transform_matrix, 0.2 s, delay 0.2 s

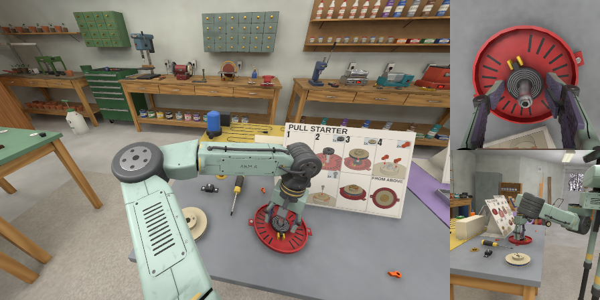R 582 -74 33, -1 0 -100, 32 95 0, 66. Base. Camera 242 23 511, 80 22 -55, 26 -97 0
matrix: -0.947 0.320 -0.006 0.582 0.320 0.947 0.001 -0.074 0.006 -0.001 -1.000 0.033; gripper: 0.066
base: 0.000 0.000 0.000

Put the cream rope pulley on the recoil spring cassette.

matrix: -0.949 0.316 -0.002 0.582 0.316 0.949 0.002 -0.071 0.002 0.001 -1.000 0.058; gripper: 0.074
